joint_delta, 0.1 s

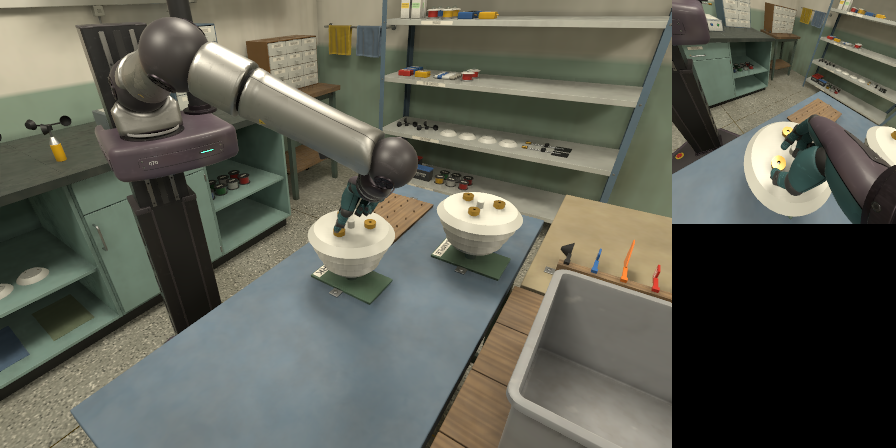R joints -1 76 47 57 -13 91 -92, 475 237 185, -32 -28 -90, -71 71 4, 19, tips 15 23 124, 15 71 125, 6 44 74, -10 40 66, -21 39 60. Torso joints 832. Base. Camera 1017 -152 577, -70 49 -51, 59 81 -3

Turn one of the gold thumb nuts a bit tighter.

R496515494492495493493501t500500500i500500500m500500499r500500500l500500500 B500500500
